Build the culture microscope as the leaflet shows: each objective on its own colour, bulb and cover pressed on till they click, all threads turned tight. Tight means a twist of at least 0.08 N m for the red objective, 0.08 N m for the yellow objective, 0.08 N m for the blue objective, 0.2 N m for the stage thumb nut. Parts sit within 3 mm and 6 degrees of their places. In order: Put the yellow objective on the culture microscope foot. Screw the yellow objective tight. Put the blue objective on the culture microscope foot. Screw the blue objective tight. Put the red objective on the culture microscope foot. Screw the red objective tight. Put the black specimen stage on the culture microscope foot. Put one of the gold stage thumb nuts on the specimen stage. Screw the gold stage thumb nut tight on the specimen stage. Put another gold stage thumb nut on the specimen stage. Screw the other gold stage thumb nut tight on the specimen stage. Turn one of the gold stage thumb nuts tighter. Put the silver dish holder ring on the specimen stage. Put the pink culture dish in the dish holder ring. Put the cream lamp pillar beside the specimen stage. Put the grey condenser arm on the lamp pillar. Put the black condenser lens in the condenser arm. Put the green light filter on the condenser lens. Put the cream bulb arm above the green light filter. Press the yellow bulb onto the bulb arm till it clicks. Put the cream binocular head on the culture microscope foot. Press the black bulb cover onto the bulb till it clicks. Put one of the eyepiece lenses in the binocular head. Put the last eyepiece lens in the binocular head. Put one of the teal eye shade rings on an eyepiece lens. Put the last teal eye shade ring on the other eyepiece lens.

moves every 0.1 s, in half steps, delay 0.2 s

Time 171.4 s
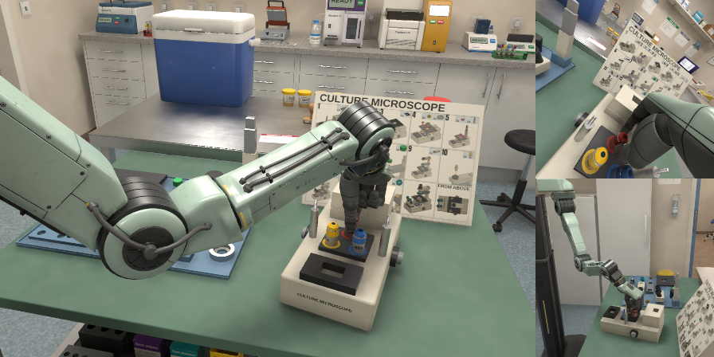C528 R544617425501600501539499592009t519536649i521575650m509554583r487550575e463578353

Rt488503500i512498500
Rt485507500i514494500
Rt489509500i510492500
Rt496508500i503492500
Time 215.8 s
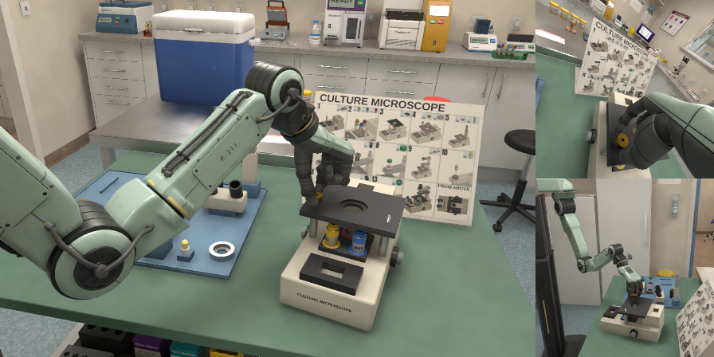C528 R525604426502600501579498561007t504537648i537573650m508553584r487549575e445587354

Rt507508499i494492498
Rt507504500i496495499
Rt507503499i496496498
Rt509503499i496497498
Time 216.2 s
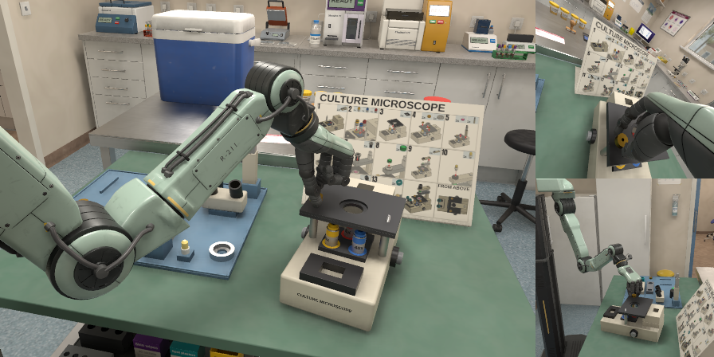C528 R525604426502600501580498561000t504543648i535567650m508553584r487549575e445587354

Rt510502499i495497498
Rt511503499i493497498
Rt512504499i493497498
Rt512505498i493495497
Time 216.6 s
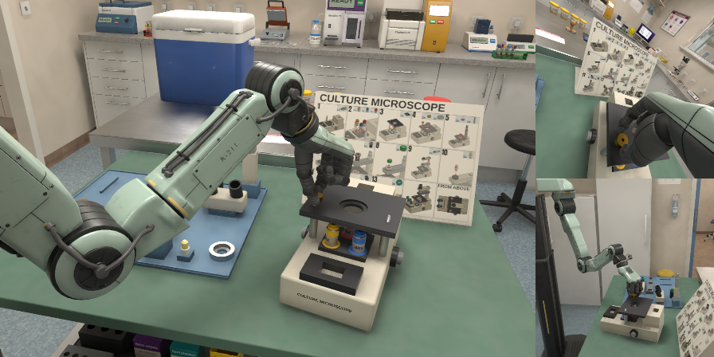C528 R525604426502600501579498561004t508539648i532571650m508553584r487549575e445587354

Rt511506498i495494498
Ri497493498
Rt504499500i498501500
Rt502496500i498504500
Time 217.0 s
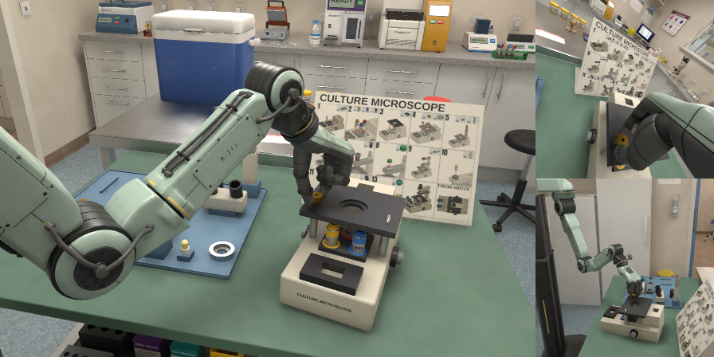C528 R525604426502600501579498561009t519536648i522574650m508553584r487549575e445587354

Rt500496500i499504500
Rt495498500i505503500
Rt487502500i512499500
Rt483507500i515494500
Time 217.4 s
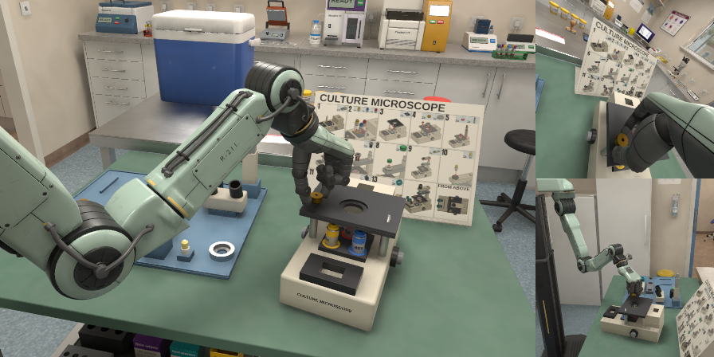C528 R525604426502600501579498561015t521532648i521578650m508553584r487549575e445587354

Rt486509500i513492500
Rt495509499i505492499
Rt503508499i498491498
Rt507508499i495491498
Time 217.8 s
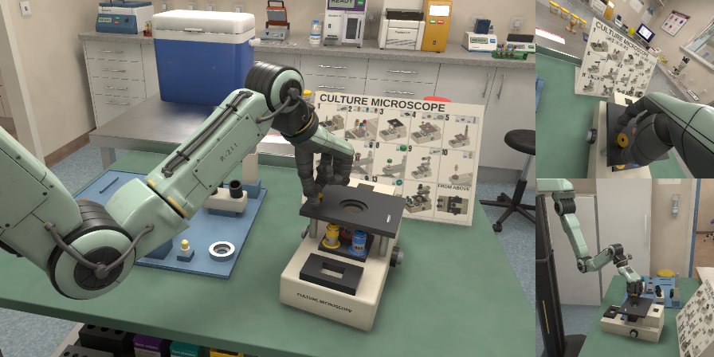C528 R525604426502600501580498561005t502539649i538572650m508553584r487549575e445587354

Rt507505500i495494499
Rt507504500i496496499
Rt508503499i496496498
Rt509503499i495497498
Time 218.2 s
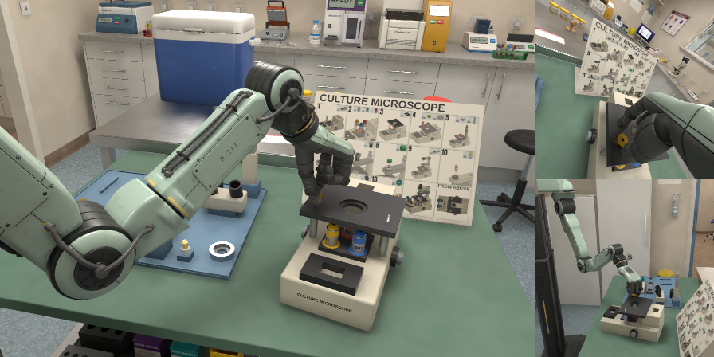C528 R525604426502600501580498561000t505543648i535568650m508553584r487549575e445587354

Rt511503499i494498498
Rt512503499i493497498
Rt512504499i492496498
Rt511506498i493495498
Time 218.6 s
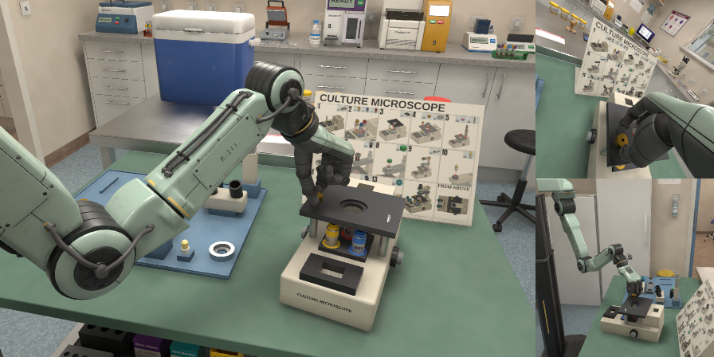C528 R525604426502600501579498561005t509539648i530572650m508553584r487549575e445587354

Rt510507498
Rt505500500i497501500
Rt503497500i499503500
Rt501496500i499504500
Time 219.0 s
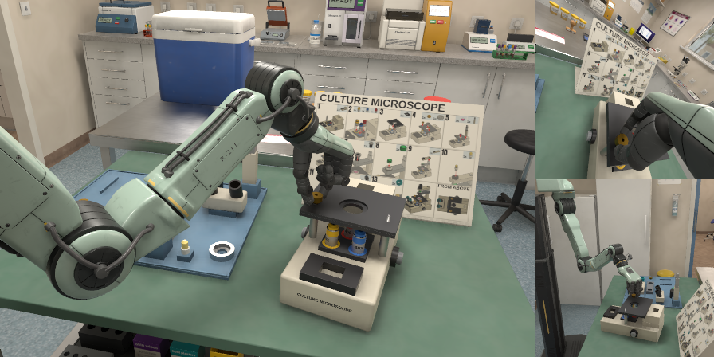C528 R525604426502600501579498561009t520536648i521575650m508553584r487549575e445587354

Rt497497500i502503500
Rt490500500i509500500
Rt484505500i515496500
Rt484509500i515492500
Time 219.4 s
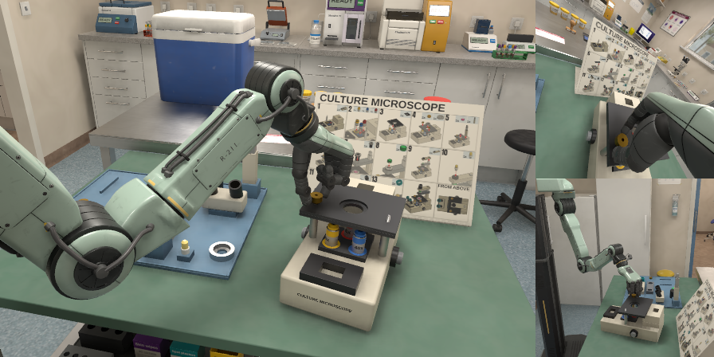C528 R525604426502600501580498561015t519532649i522579650m508553584r487549575e445587354

Rt491509499i508492499
Rt500509499i500492499
Rt506508499i495492498
Rt507507499i495492498
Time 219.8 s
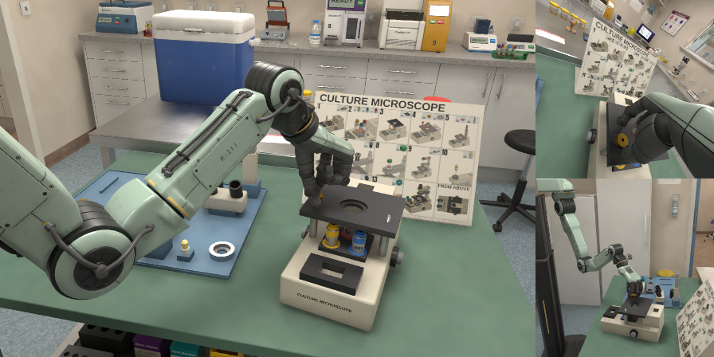C528 R525604426502600501580498561002t502541648i538570650m508553584r487549575e445587354

Rt507504500i496495499
R500500500t507503500i496496499
Rt509503499i495497498
Rt510502499i494497498
Rt511503499i493497498
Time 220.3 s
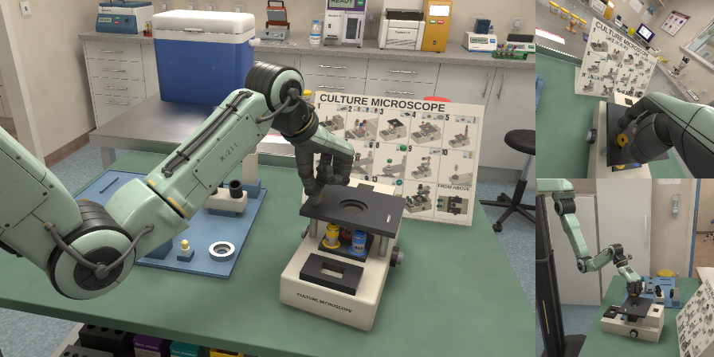C528 R525604426502600501580498561000t505542648i534568650m508553584r487549575e445587354

Rt512504499i493496498
Rt512505499i494495498
Rt511507498i495494498
hold
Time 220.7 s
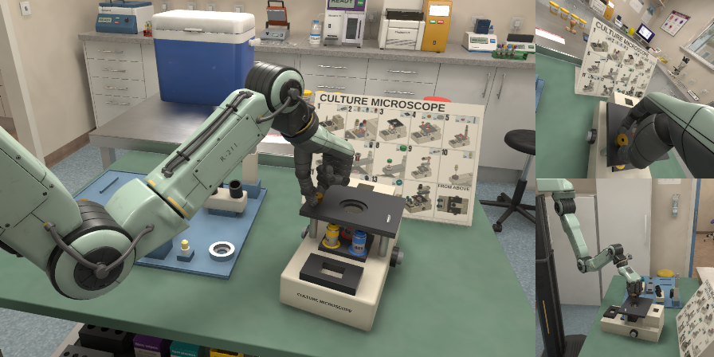C528 R525604426502600501579498561007t512537648i527573650m508553584r487549575e445587354

Rt504498499i498502499
Rt502496500i499505500
Rt499496500i500504500
Rt493498500i506502500
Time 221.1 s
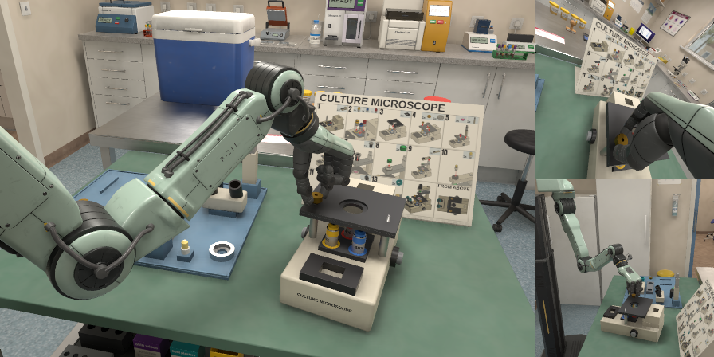C528 R525604426502600501579498561010t520535648i521575650m508553584r487549575e445587354

Rt486503500i513497500
Rt484508500i516493500
Rt488509500i511491500
Rt496509499i503492499
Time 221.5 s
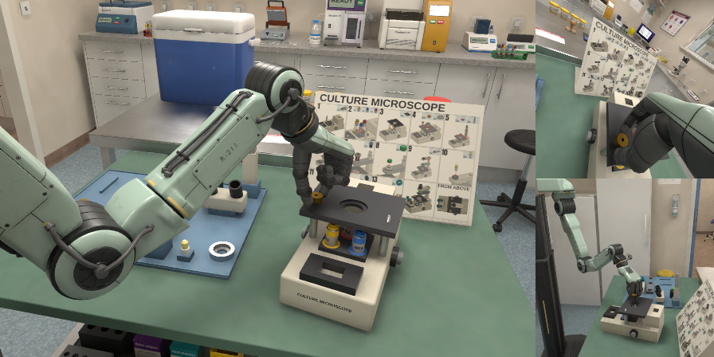C528 R525604426502600501580498561013t510533649i531577650m508553584r487549575e445587354

Rt504508499i497492498
Rt507508499i495492498
Rt507505500i496495499
Rt507504500i496496499
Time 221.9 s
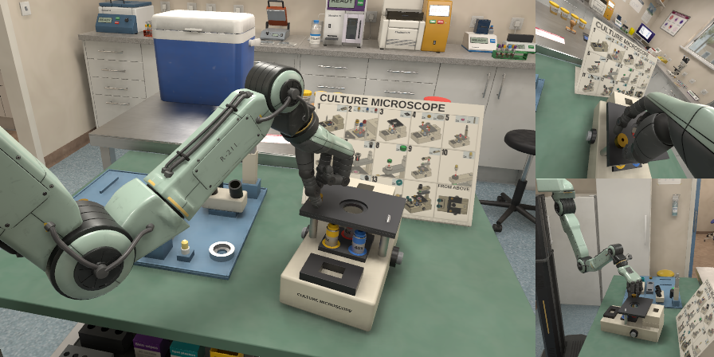C528 R525604426502600501580498561000t504543648i537568649m508553584r487549575e445587354

Rt508503499i495496498
Rt509502499i494497498
Rt511502499i494497498
Rt512504499i493497498
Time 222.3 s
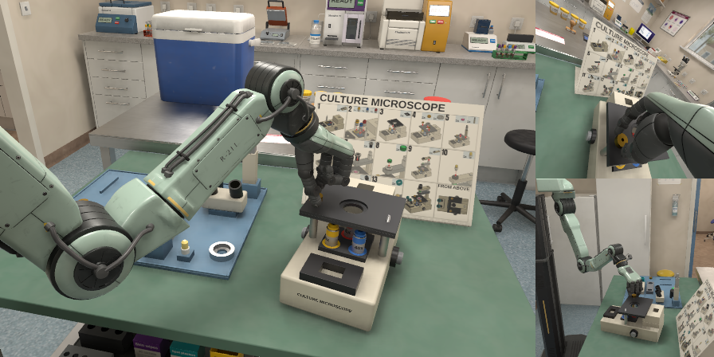C528 R525604426502600501580498561000t506542648i534569650m508553584r487549575e445587354

Rt512505499i493496498
Rt511506498i494494498
Rt509507498i496493498
Rt505499500i498501500
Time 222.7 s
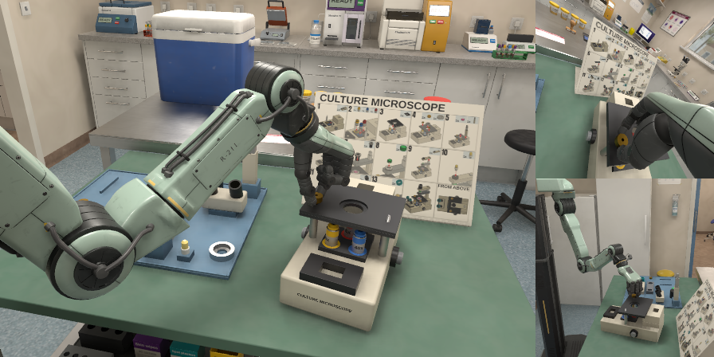C528 R525604426502600501579498561008t514537649i526574650m508553584r487549575e445587354

Rt503497500i499504500
Rt501496500i499504500
Rt495497499i503503499
Rt488501500i510499500
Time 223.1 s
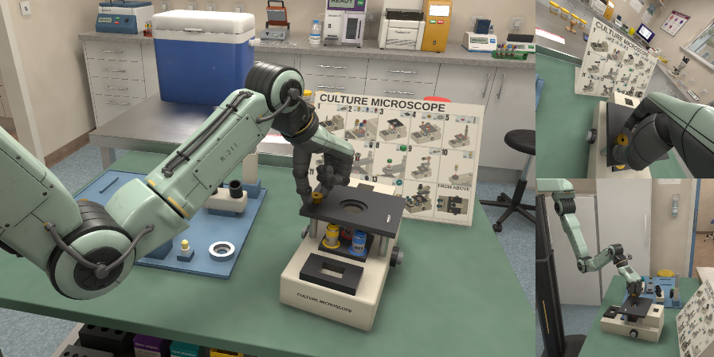C528 R525604426502600501579498561012t521534649i521576650m508553584r487549575e445587354

Rt483506500i515495500
Rt485509500i514492500
Rt493509499i507492499
Rt501508500i499492499
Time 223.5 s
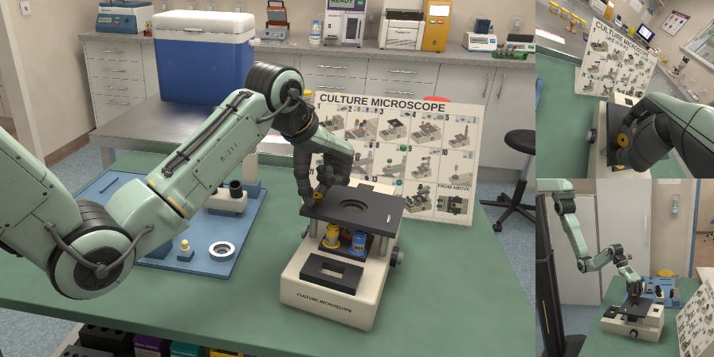C528 R525604426502600501580498561012t509534649i531577650m508553584r487549575e445587354

Rt507508499i495491498
Rt508505500i495494499
hold
Rt507503500i496496499
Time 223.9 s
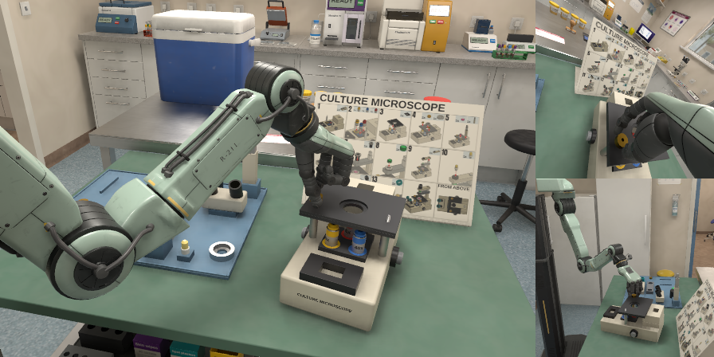C528 R525604426502600501580498561000t504543648i536568649m508553584r487549575e445587354

Rt509503499i495497498
Rt511502499i494497498
Rt512503499i493497498
Rt512504499i493496498
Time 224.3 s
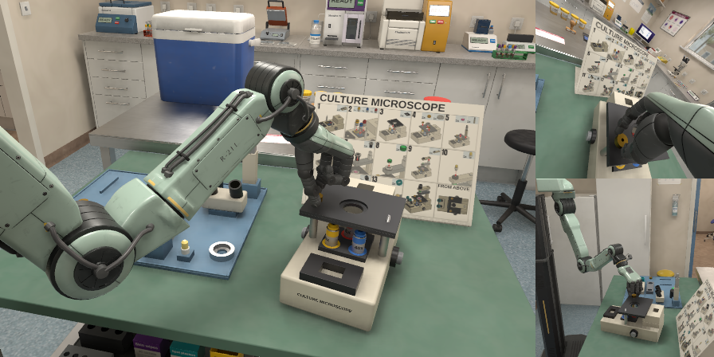C528 R525604426502600501579498561001t506541648i533569650m508553584r487549575e445587354

Rt511506498i493495498
Rt510507498
Rt506500499i497500499
Rt503498500i498503500
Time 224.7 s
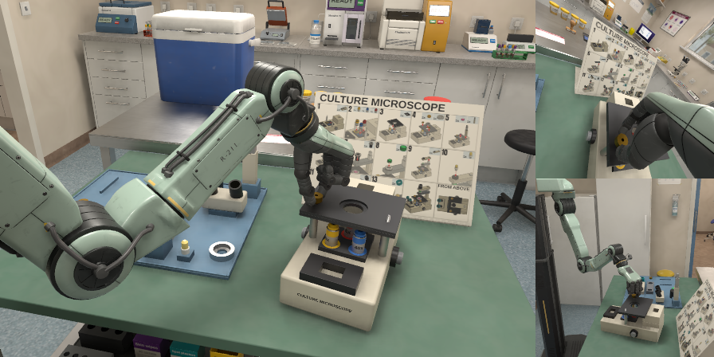C528 R525604426502600501579498561009t516536649i524574650m508553584r487549575e445587354

Rt502496500i499505500
Rt498497500i501504500
Rt491499500i508501500
Rt485504500i514496500
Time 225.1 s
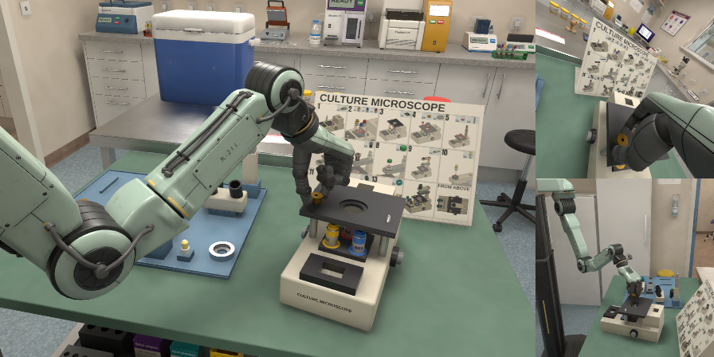C528 R525604426502600501579498561013t521534648i521577650m508553584r487549575e445587354

Rt484508500i515492500
Rt490509499i510491499
Rt498509499i502492499
Rt504508499i496492498
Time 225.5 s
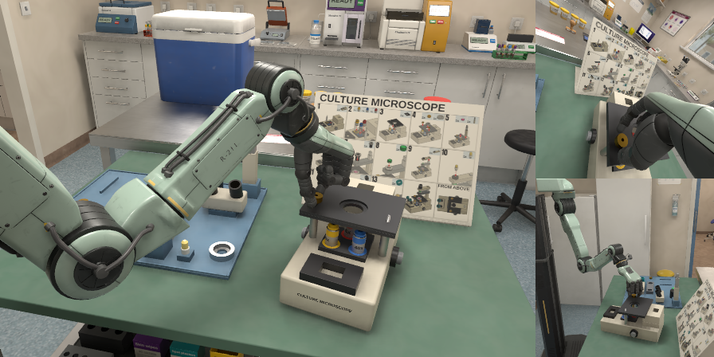C528 R525604426502600501580498561010t506535649i535575650m508553584r487549575e445587354

Rt507508499i494492498
Rt507504500i496495499
Rt507503500i496496499
Rt508503500i495497499
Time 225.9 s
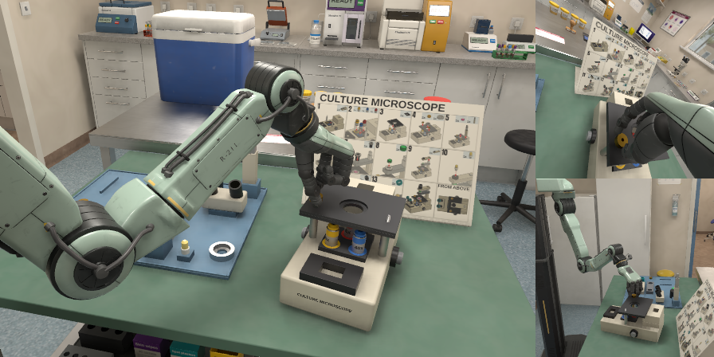C528 R525604426502600501580498561000t504543648i536567649m508553584r487549575e445587354

Rt509502499i494497498
Rt511503499i493497498
Rt512504499i493496498
Rt512505499i493495498
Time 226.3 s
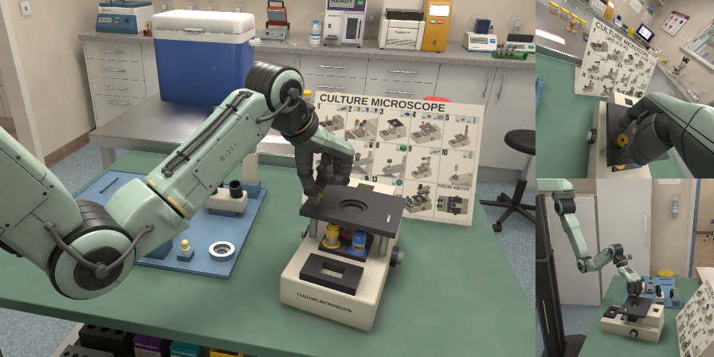C528 R525604426502600501579498561002t507540648i532570650m508553584r487549575e445587354

Rt511506498i495494498
Rt509507498
Rt504499499i498501499
Rt503496500i499505500
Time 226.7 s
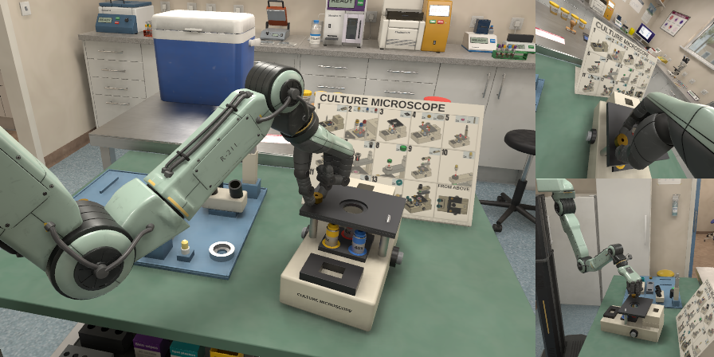C528 R525604426502600501579498561009t517536649i523574650m508553584r487549575e445587354

Rt500496500
Rt495498500i505503500
Rt487502500i512498500
Rt483507500i515493500
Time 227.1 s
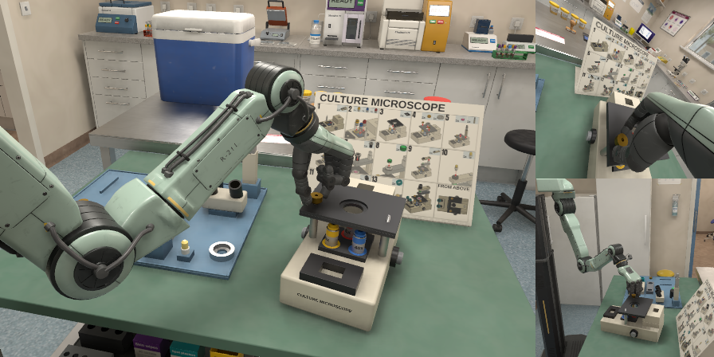C528 R525604426502600501579498561014t521532648i521578650m508553584r487549575e445587354

Rt486509500i513492500
Rt495509499i505492499
Rt503509499i498492498
Rt507508499i494491498
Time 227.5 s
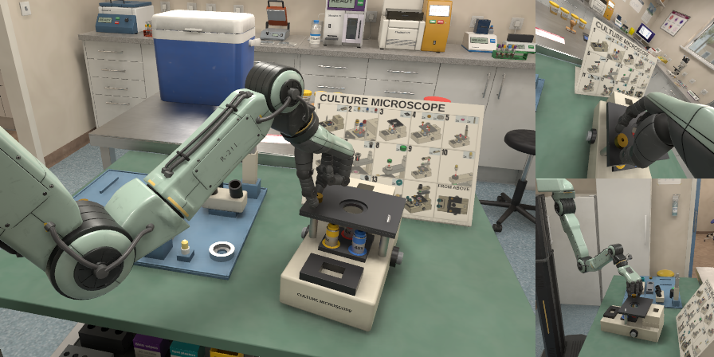C528 R525604426502600501580498561007t503537649i537573650m508553584r487549575e445587354

Rt507505500i495494499
Rt507504500i496496499
Rt508503500i496496498
Rt509503499i495497498
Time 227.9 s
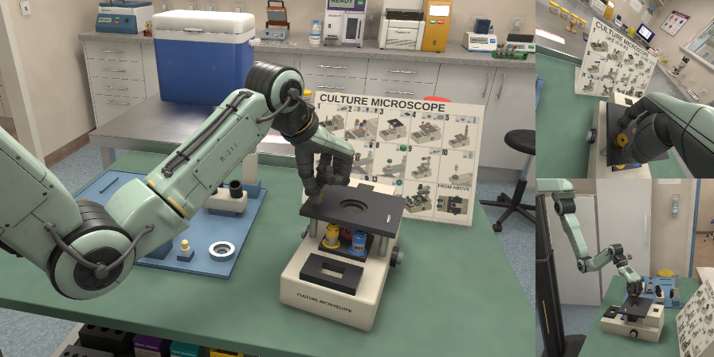C528 R525604426502600501580498561000t505543648i535568650m508553584r487549575e445587354

Rt511502499i494497498
Rt512503499i493497498
Rt512504499i493496498
Rt511506498i493495498
